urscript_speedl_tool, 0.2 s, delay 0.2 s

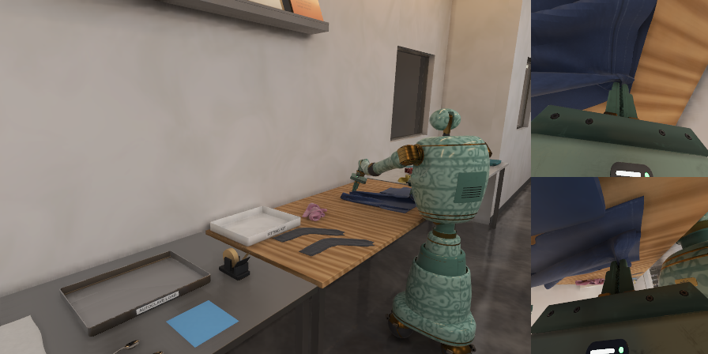R 1013 633 2238, -53 67 -52, 71 1 -71, 4. L 660 655 2425, -31 95 -2, -72 -22 65, 3. Base. Camera 706, 0 22 98, 100 1 0

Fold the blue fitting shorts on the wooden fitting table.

speedl(in_tool([-0.123, -0.010, -0.004, -0.01, -0.33, 0.00]), a=5) # right
rq_move(249) # right
speedl(in_tool([0.063, 0.008, -0.032, 0.00, 0.00, 0.00]), a=5) # left
rq_move(249) # left
set_base([0.000, 0.000, 0.00])
